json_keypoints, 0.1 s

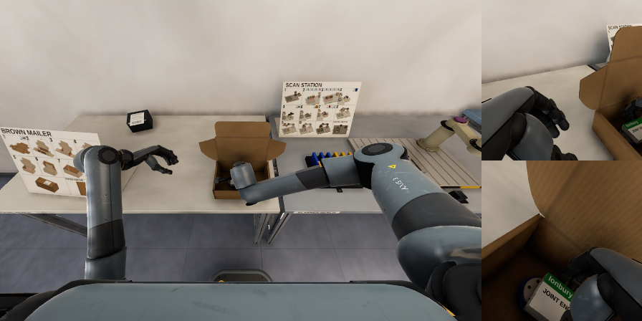R 523 10 42, 0 -1 -100, 100 0 0, 50, tips 17 12 123, 26 78 125, 6 78 124, -15 77 121. L 493 266 183, -6 -58 -81, -100 10 0, 32, tips 17 -23 124, 26 -71 124, 6 -71 125, -15 -71 121. Base. Head 0 51. Camera 126 1 673, 63 0 -78, 0 -100 0
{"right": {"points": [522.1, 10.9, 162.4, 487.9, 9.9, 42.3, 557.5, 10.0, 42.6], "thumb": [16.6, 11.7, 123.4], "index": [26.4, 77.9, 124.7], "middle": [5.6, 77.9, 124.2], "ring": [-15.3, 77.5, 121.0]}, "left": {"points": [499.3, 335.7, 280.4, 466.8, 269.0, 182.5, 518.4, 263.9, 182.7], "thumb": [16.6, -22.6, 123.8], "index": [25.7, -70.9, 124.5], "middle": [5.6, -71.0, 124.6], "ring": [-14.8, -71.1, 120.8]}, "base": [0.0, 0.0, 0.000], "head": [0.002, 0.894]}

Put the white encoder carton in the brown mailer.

{"right": {"points": [521.7, 10.8, 158.3, 494.9, 10.1, 38.2, 549.9, 10.2, 38.5], "thumb": [17.7, 28.5, 121.4], "index": [25.5, 69.1, 123.0], "middle": [5.6, 73.0, 123.2], "ring": [-15.4, 75.3, 120.3]}, "left": {"points": [499.2, 335.8, 280.3, 466.8, 269.1, 182.4, 518.7, 263.9, 182.7], "thumb": [16.6, -22.2, 123.9], "index": [25.7, -70.6, 124.6], "middle": [5.6, -70.1, 124.1], "ring": [-15.2, -71.0, 120.8]}, "head": [-0.001, 0.894]}
